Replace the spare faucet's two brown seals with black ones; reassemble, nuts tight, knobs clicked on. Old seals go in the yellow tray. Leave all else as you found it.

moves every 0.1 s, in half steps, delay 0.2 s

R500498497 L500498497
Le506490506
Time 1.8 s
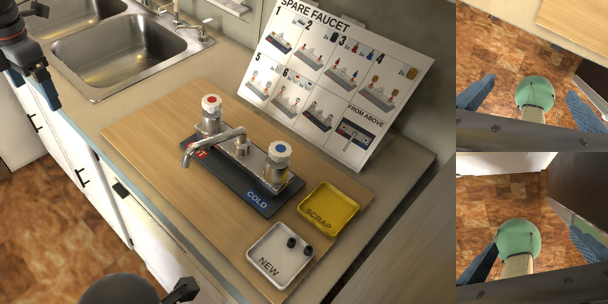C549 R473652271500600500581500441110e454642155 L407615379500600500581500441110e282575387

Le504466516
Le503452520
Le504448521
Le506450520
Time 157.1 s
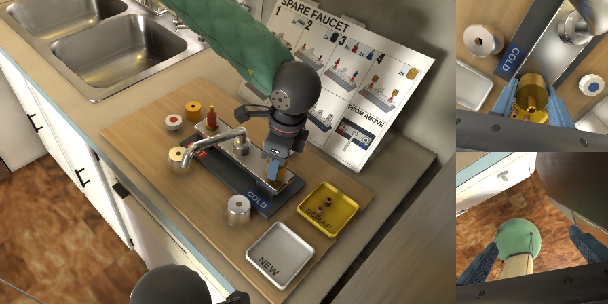C549 R487652274500600500552500415110e424642174 L530644358500600500551500586042e431543424

L499496497500610500500
L497496497500608500500
L497496497500608500500e511496489
L497496497500612500500
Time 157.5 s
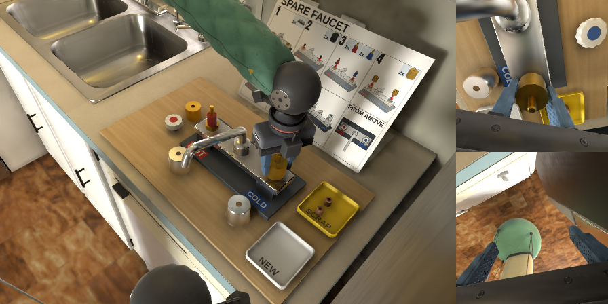C549 R487652274500600500552500415110e424642174 L530644358500600500598500521042e432541423

L497496497500610500500
L497496497500610500500
L495496496500610500500
L495496496500610500500
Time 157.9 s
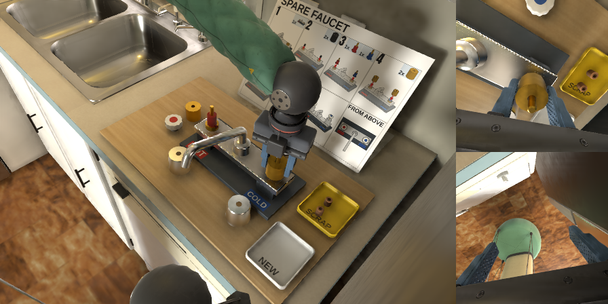C549 R487652274500600500552500415110e424642174 L530644358500600500582500443042e433539423

L494496498500598500510
L494496498500562500500
hold
hold
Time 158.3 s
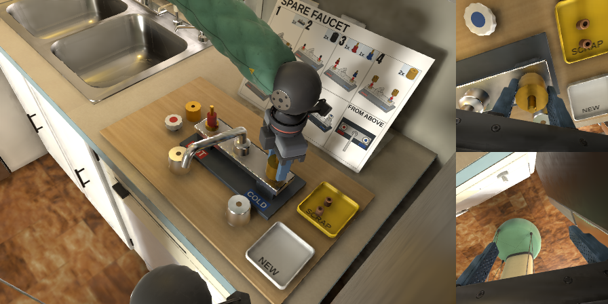C549 R487652274500600500552500415110e423642174 L530644358500600500516500401042e433539423

L497496501500490500500e508502490
L497498501500450500500
L498496499500410500500
L497498501500392500500
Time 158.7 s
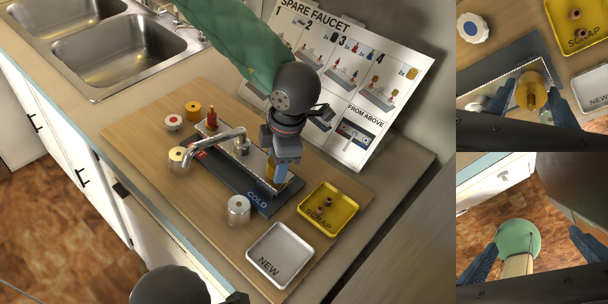C549 R487652274500600500552500415110e424642174 L530644357500600500510500400052e433538423

L497496501500392500500
L496496500500390500500
L496498500501392498500e502510494
L496498500501390498500
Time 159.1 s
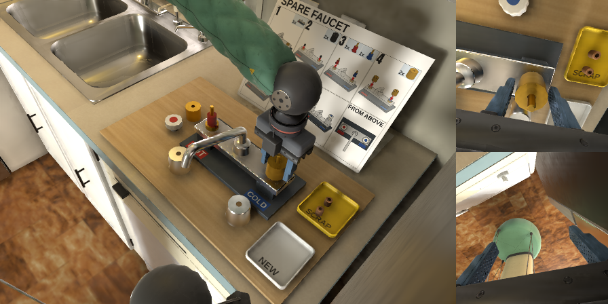C549 R487652274500600500552500415110e424642174 L530644358500600500575500434052e433539423

L498496499500390500500
L497498501498388499500
L497498501500390500500e506514491
L496496500500390500500
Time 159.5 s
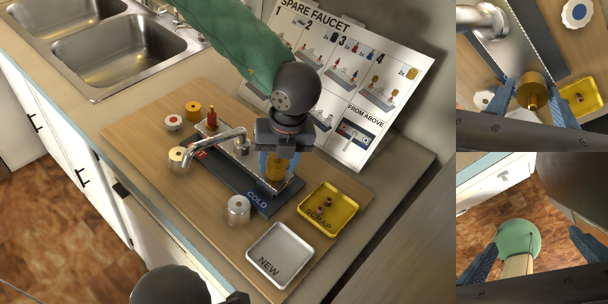C549 R487652274500600500552500415110e424642174 L530644357500600500600500510052e432541423

L498496499501390498500
L497498501501392498500
L497496501500392500500
L496496500498392499500e502512494
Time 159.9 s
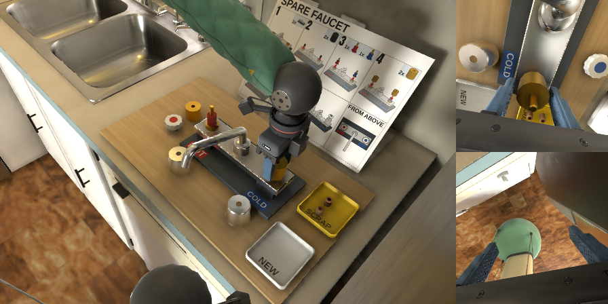C549 R487652274500600500552500415110e424642174 L530644357500600500560500580052e432542423

L496498500500390500500
L497498501500390500500
L496498500500390500500
L495496502500392500500
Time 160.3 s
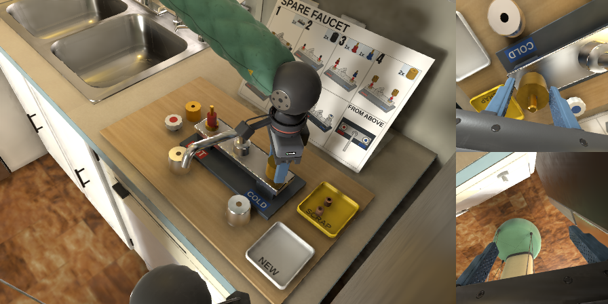C549 R487652274500600500552500415110e424642174 L530644358500600500481500598052e431544424

L497496501501390498500
L498496499501388498500
L496498498500390500500e504518491
L497498501500400500479
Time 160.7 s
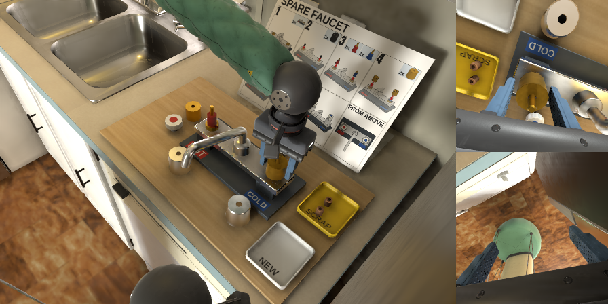C549 R487652274500600500552500415110e424642174 L530644358500600500410500543052e429548424

L497496501500438500500
L497498501500476500500
hold
hold
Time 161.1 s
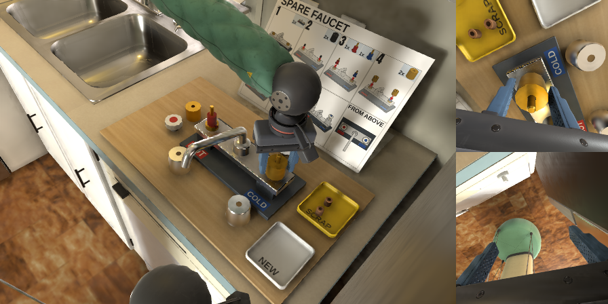C549 R487652274500600500552500415110e424642174 L530644358500600500401500487043e429550424

hold
L496498500500548500500
L496498500500594500500
L497498501500608500500
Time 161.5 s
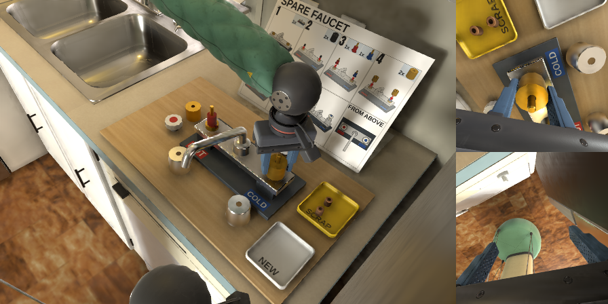C549 R487652274500600500552500415110e424642174 L530644358500600500401500490042e429550424

L497498501500610500500e513490490
L498498499500610500500
L498498499500610500500
L498498499500610500500
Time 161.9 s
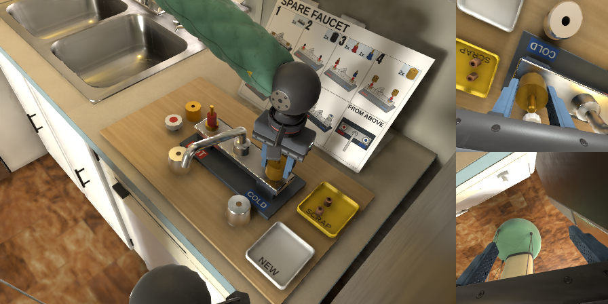C549 R487652274500600500552500415110e424642174 L530644358500600500424500565042e430547424

L498498499500608500500
L498498499500608500500
L498498499500608500500e513492488
L498498499500608500500
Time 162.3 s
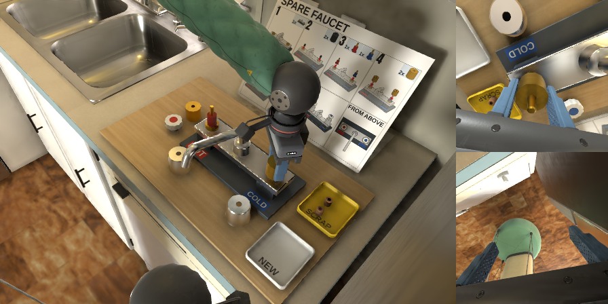C549 R487652274500600500552500415110e424642174 L530644358500600500497500600042e431545424

L498498499500608500500
L499498497500612500500
L499498497500610500500
L499498497500608500500
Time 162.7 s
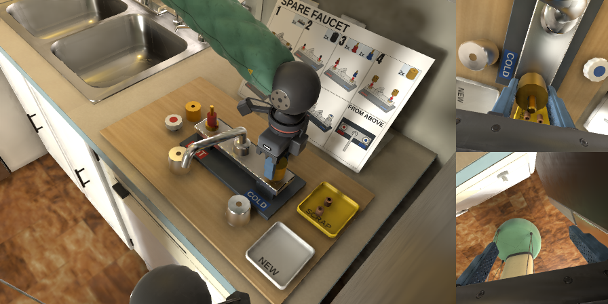C549 R487652274500600500552500415110e424642174 L530644358500600500572500570042e432542424

L497498497500608500500
L497498497501608498500e511496489
L497498497501608498500
L497498497500610500500
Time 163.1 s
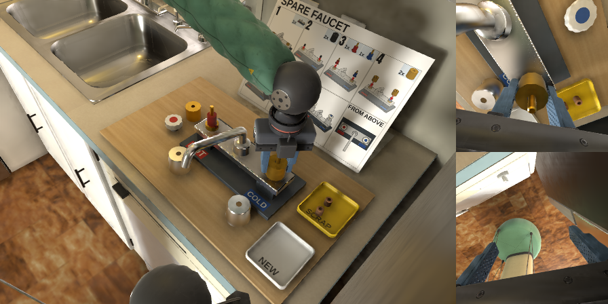C549 R487652274500600500552500415110e424642174 L530644358500600500600500495042e432541423

L497496497500610500500
L497496497501610498500
L497496497501608498500
L496496498500604500500
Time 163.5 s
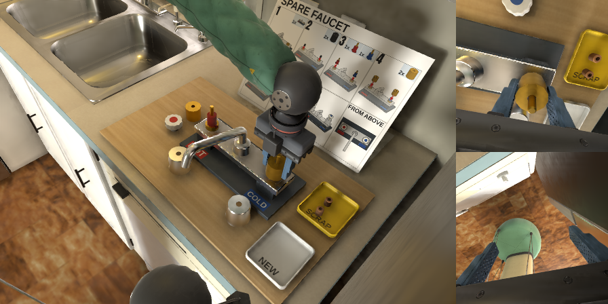C549 R487652274500600500552500415110e423642174 L530644358500600500563500422042e433539423

L496496498500570500500
L496496498500528500500
L496496498
hold
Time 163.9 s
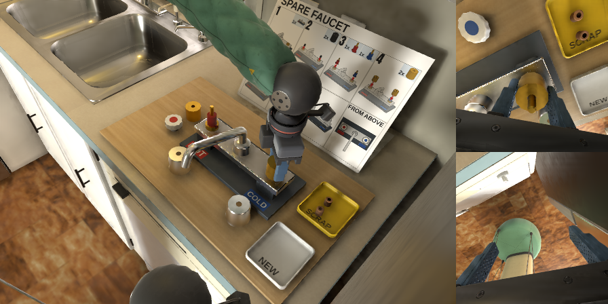C549 R487652274500600500552500415110e423642174 L530644358500600500509500400043e433538423

L496496498500504500500
L496496498500520500500
L496496498500536500500e511498489
L498496499500528500500
L498496499500512500500
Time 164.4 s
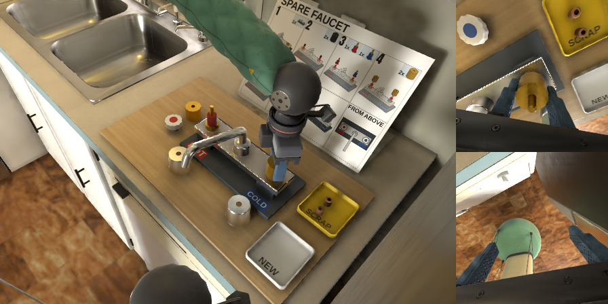C549 R487652274500600500552500415110e424642174 L530644358500600500499500400042e433538423

hold
hold
L496496498500532500500
L496496498500558500500
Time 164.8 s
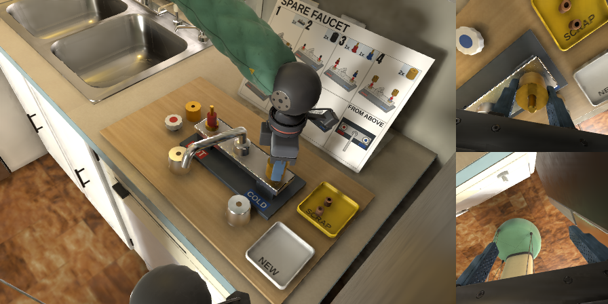C549 R487652274500600500552500415110e424643174 L530644358500600500490500400041e434537422

L496498498500546500500
hold
L496498498500508500500
hold
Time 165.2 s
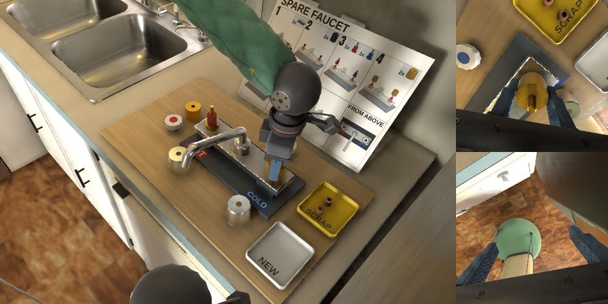C549 R487652274500600500552500415110e424642174 L530644358500600500465500406043e434537422

hold
L496498498500502500517
hold
hold
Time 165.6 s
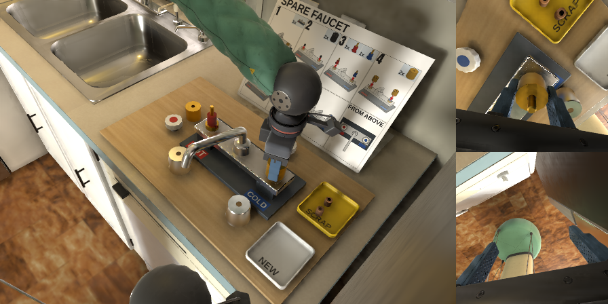C549 R487652274500600500552500415110e424642174 L530644358500600500463500407043e434537422

hold
L497496503
L495488502
L496476500
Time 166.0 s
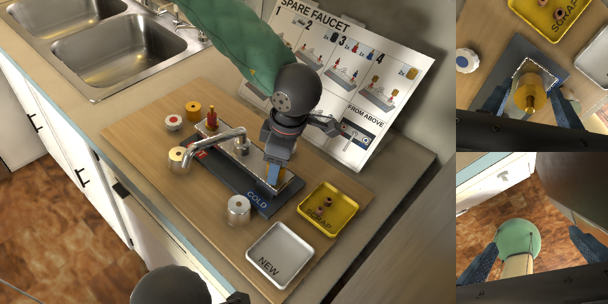C549 R487652274500600500552500415110e424643174 L530644357500600500462500407060e434537422

L497454501
L497436503500498500500
L497434512500486500500
L496444526500472500500
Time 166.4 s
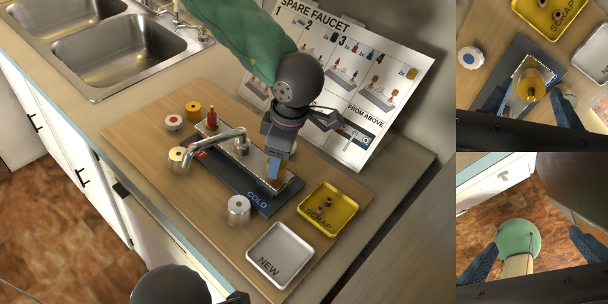C549 R487652274500600500552500415110e424643174 L530638358500600500463500407060e433534423

L493464553500466500500
L490484578500466500500
L484496593500466500500
L479498595500466500500e463498532
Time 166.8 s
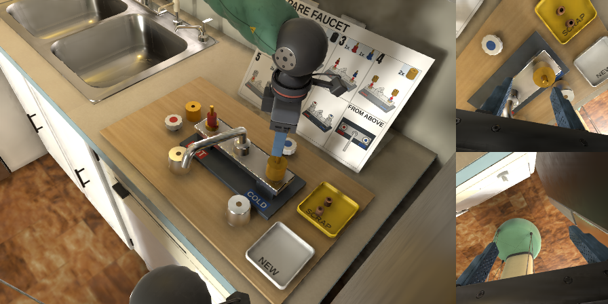C549 R487652274500600500552500415110e424643174 L529628366500600500482500402060e429528428

L470496596500466500500
L461496590500466500500
L451498584500468500500
L444496579501468498500
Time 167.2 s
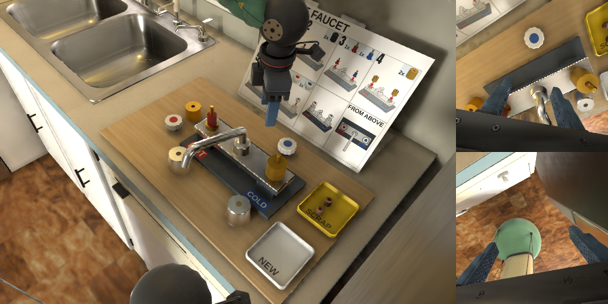C549 R487652274500600500552500415110e423642174 L525628387500600500508500400060e419526437

L436498578501466498500
L429504568500466500500
L421522563499466502500e436508535
Re511502509 L417542550500468500500e440516530
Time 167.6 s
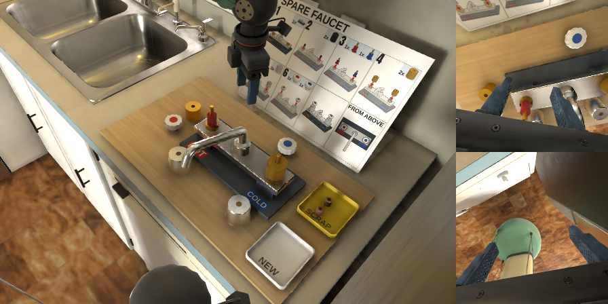C549 R487652274500600500552500415110e423642174 L512628404501600500533500406060e405526447

L411566544500466500500e439532527
L410580537500466500500e443544522
L417572529500466500500e452536517
L425562519500468500500
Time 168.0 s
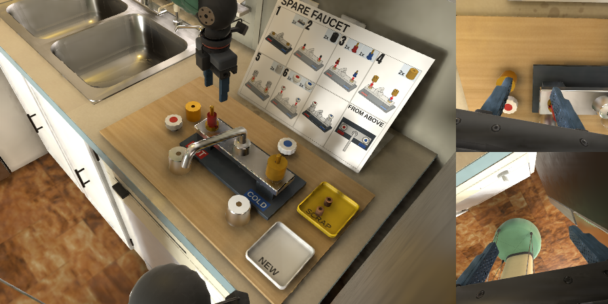C549 R486652274500600500552500415110e424642173 L494640415500600500556500417060e389529456

L448538511500482500500
L473516502500494500500
hold
L497500497
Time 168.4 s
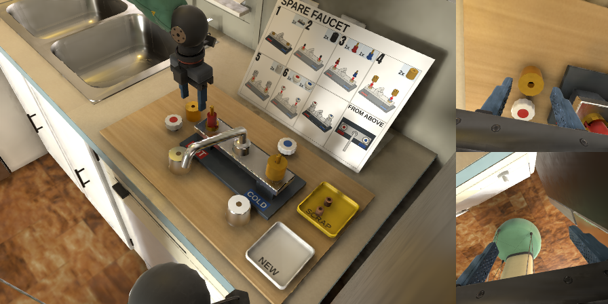C549 R486652274500600500552500415110e424642174 L480652419501600500570500429060e377534460

hold
L498496499
hold
hold
